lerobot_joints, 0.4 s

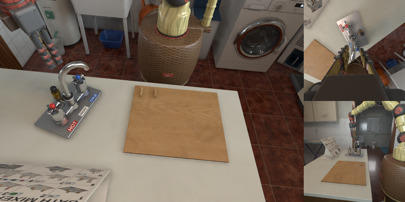R joints 39 19 23 67 -4 77 3, 514 -413 295, -12 0 -99, -64 -76 8, 36. Torso joints 205. Camera 952 -96 686, -60 1 -80, -5 100 5
{"j1.pos": 38.7, "j2.pos": 18.7, "j3.pos": 23.2, "j4.pos": 66.8, "j5.pos": -4.3, "j6.pos": 76.6, "j7.pos": 2.7, "grip.pos": 27, "t1.pos": 204.9}

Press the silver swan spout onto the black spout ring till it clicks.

{"j1.pos": 40.9, "j2.pos": 15.7, "j3.pos": 28.4, "j4.pos": 72.8, "j5.pos": -0.2, "j6.pos": 63.3, "j7.pos": 7.8, "grip.pos": 27, "t1.pos": 204.8}
